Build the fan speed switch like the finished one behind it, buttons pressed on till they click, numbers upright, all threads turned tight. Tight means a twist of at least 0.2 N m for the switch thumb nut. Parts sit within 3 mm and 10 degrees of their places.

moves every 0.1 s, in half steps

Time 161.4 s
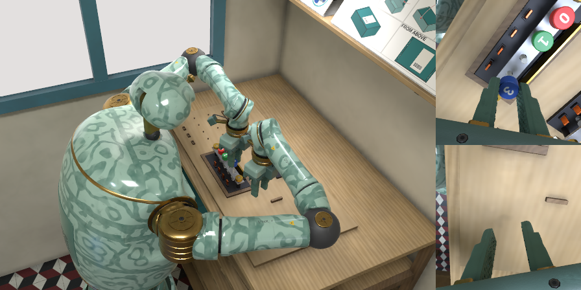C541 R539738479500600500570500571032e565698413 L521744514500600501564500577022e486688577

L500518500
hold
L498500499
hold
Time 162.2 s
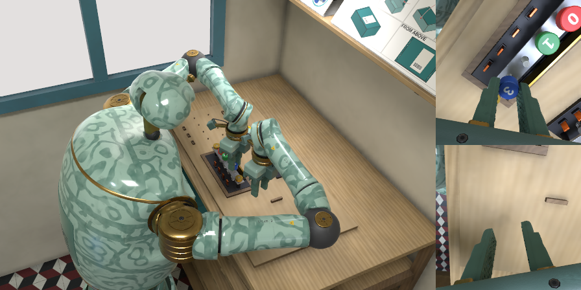C541 R539738479500600500570500571032e565698413 L522747514501600500562499579022e486690578

L500514500
L500516500
L500518500
L498518499
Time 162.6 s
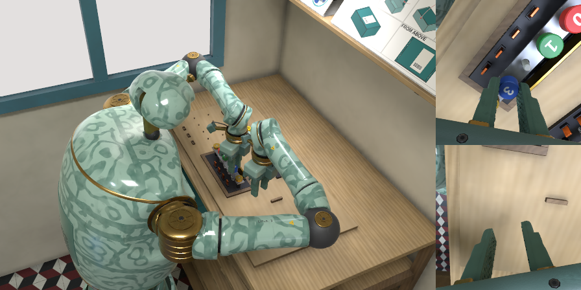C541 R539738479500600500570500571032e565698413 L522750515501600500561499579022e486693578

L497524500
L500524500500500500500
L500520500
L498512499
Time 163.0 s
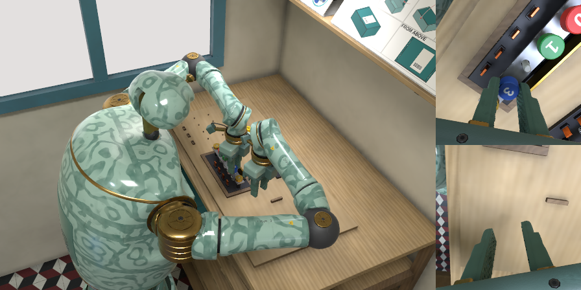C541 R539738479500600500570500571032e565698413 L522750515502600500561498579022e486693578

L498502499
L498496499
L498492499
hold
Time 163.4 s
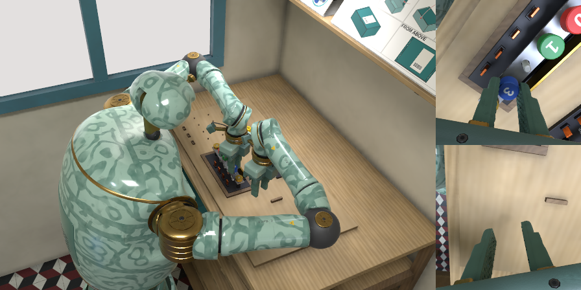C541 R539738479500600500570500571032e565698413 L522750515502600500562499579022e486693578

R498498499
hold
hold
L500498500500502500500
L500502500501504498510
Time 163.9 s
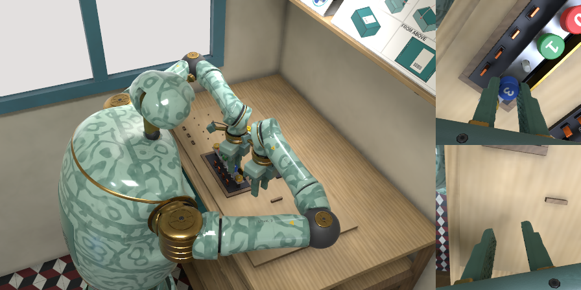C541 R539738479500600500570500571032e565698413 L522750515502600500562499578022e486693578

L498502499
hold
hold
hold
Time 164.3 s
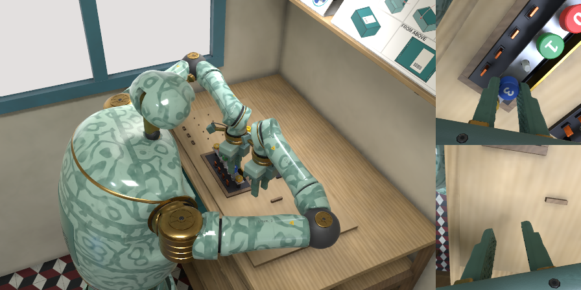C541 R539738479500600500570500571032e565698413 L522750515502600500563498578032e486693578

hold
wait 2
L500496500
L500482500e499496502
L500468503500496500505
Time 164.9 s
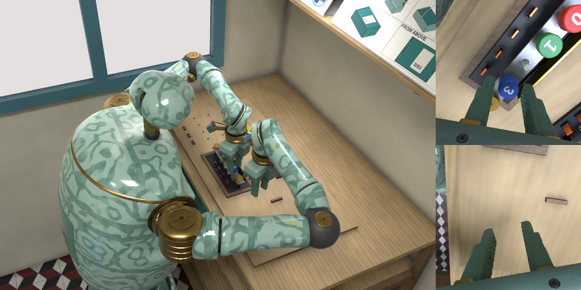C541 R539738479500600500570500571032e565698413 L522749515502600500563498578032e486692578

L503460518499476502500
L508462540499454502500
L515476567499438502500
L521494588499430502500
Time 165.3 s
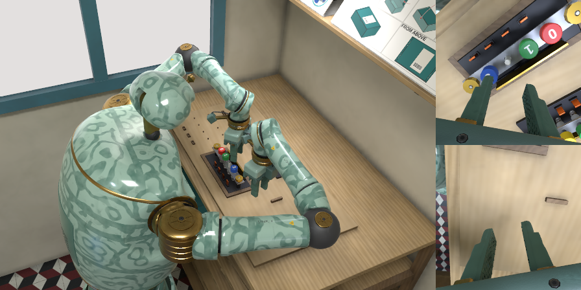C541 R539738479500600500570500571032e565698413 L524742523502600500536500593037e480686582

L522504596502432501500
L523508597502434501500
L523510594500436500500
L522512596500438500500
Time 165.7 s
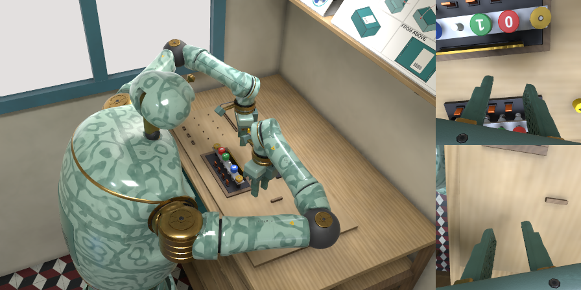C541 R539738479500600500570500571032e565698413 L529743545501600500484501599037e470686587

L522514596502438501500
L523518594502438501500
L522522593502438501500
L522524593502436501500
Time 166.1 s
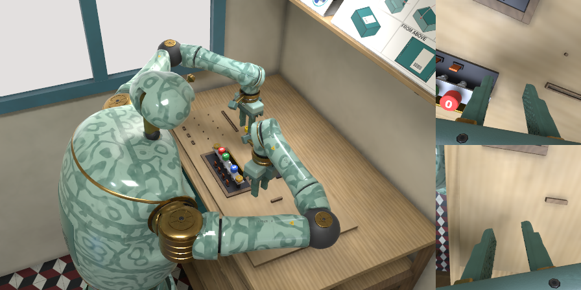C541 R539738479500600500570500571032e565698413 L534747566500600499440500580037e466688589

L519526581500438500500
L514526561501446498500
L510524542503456500500
L506518521503470500500
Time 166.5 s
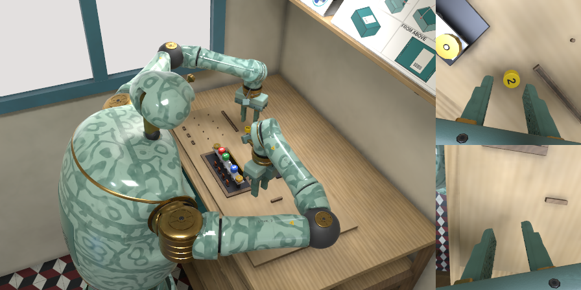C541 R539738479500600500570500571032e565698413 L537753581500600499412500548037e466690590

L502510507500486500500
L499502502500496500500
hold
hold
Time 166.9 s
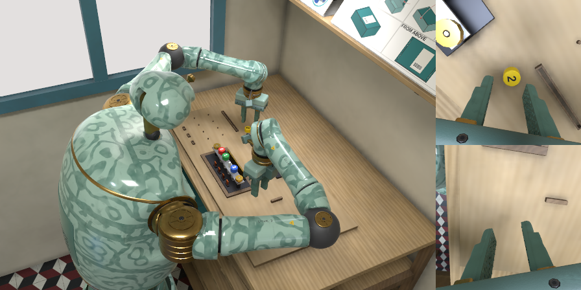C541 R539738479500600500570500571032e565698413 L538754582500600500409500542037e466690589

L496516499
L492534501501500498500
L493534502
L497524500
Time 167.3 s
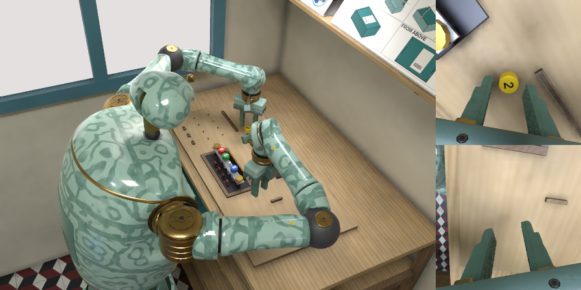C541 R539738479500600500570500571032e565698413 L537760582500600500409500542037e466693590

L498516499
L498510499
hold
L498500499500500500463
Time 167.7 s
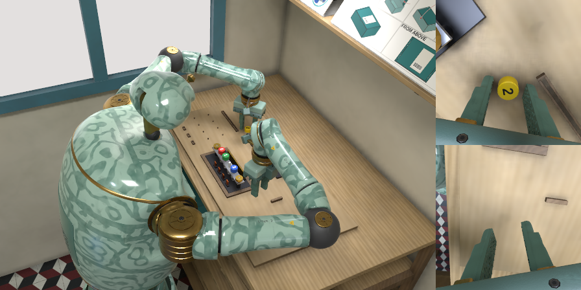C541 R539738479500600500570500571032e565698413 L536763582500600500409500542037e466695590

hold
hold
L500500500
hold
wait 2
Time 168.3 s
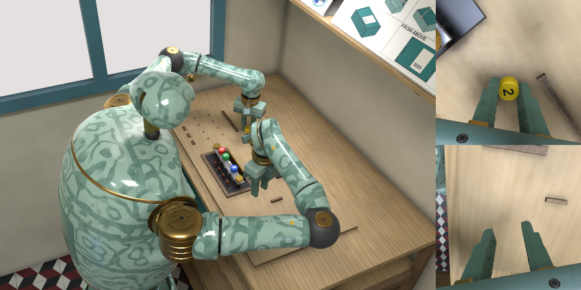C541 R539738479500600500570500571032e565698413 L537763582500600500409500542022e466695590

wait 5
L498496499500502500500
L498486496500510500500
L498476493500520500500
L492470478500540500500
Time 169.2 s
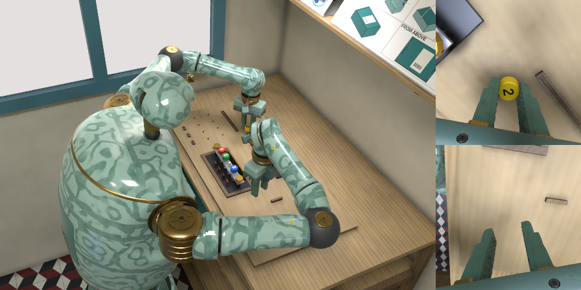C541 R539738479500600500570500571032e565698413 L536760581500600500413500549022e465694590

L488466461500562500500
L483464445500578500500
L478466432500584500500
L474468424500586500500
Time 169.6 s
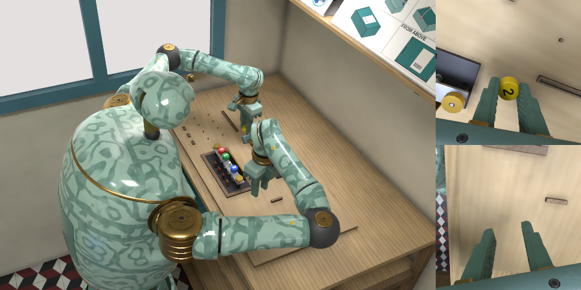C541 R539738479500600500570500571032e565698413 L533753570501600501453500588022e464692591

L474468419499588502500
L475470417499586502500
L474472416499586502500
L474476416500588500500
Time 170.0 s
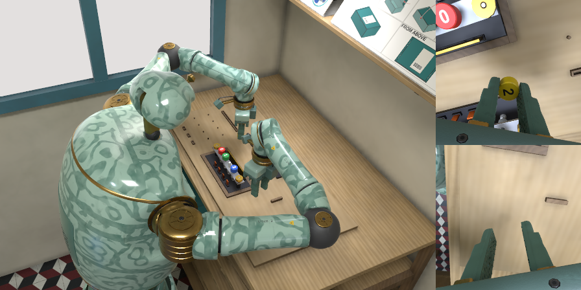C541 R539738479500600500570500571032e565698413 L527746552500600501518499598022e466691590

L474478416500588500500
L475480417499586502500
L474484419499588502500
L476490426497586500500
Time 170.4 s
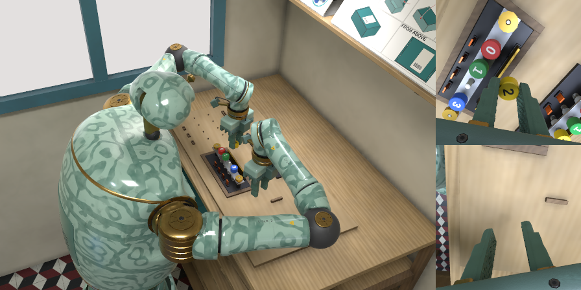C541 R539738479500600500570500571032e565698413 L522742534500600501576499565022e473690586

L480494434497584500500
L484502448498576499500
L488512467500562500500
L493520484500536500500
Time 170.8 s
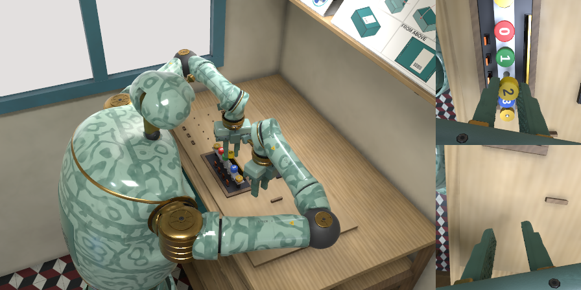C541 R539738479500600500570500571032e565698413 L518743522500600501599500512022e480694583

L498522496500512500500
L500514500
L500504500
hold
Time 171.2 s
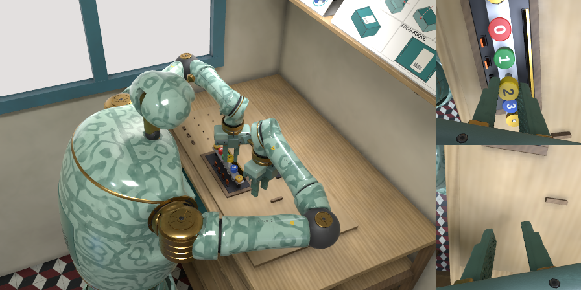C541 R539738479500600500570500571032e565698413 L518746522500600501600500507022e480697583

hold
L498504499
L498510499501500498500
L497512500
L497514500
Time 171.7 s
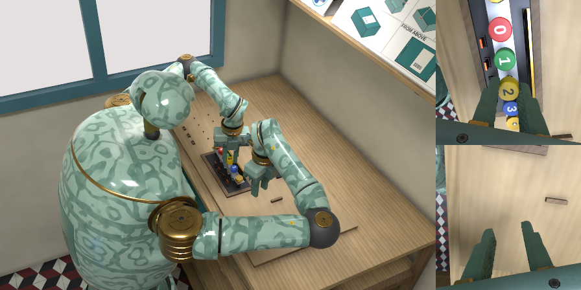C541 R539738479500600500570500571032e565698413 L518748522500600501600499507022e480698583

L500518500
L500520500
L498518499
L498524499
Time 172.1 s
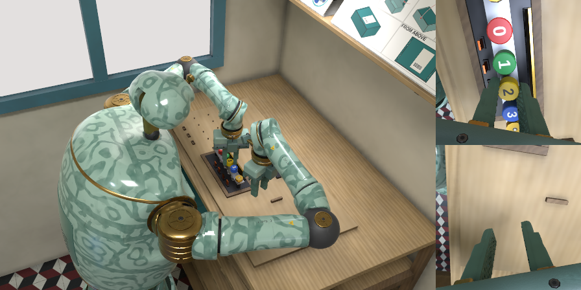C541 R539738479500600500570500571032e565698413 L518750522501600502600499507022e480700583

L498526499e501526498
hold
L498514499
L498506499
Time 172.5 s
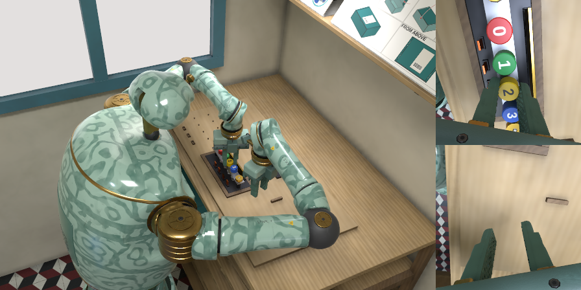C541 R539738479500600500570500571032e565698413 L518751522501600502600499507022e480701582

L498500499
L498496499
hold
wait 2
L498498499500502500500
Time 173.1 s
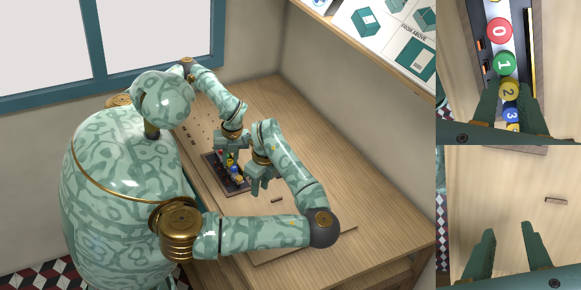C541 R539738479500600500570500571032e565698413 L518751522501600501600499507022e480700583

L500500500500502500510
L500500500500502500500
hold
hold
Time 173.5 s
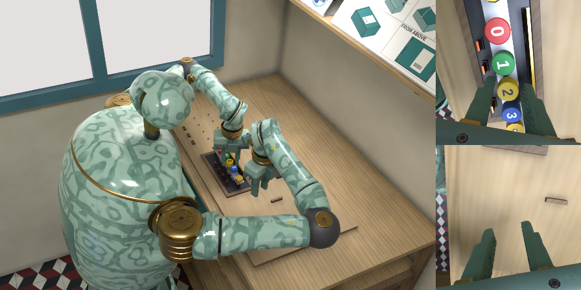C541 R539738479500600500570500571032e565698413 L518751522501600501600499505032e480701583

L498498499
L498482499
L496462505
L487454525
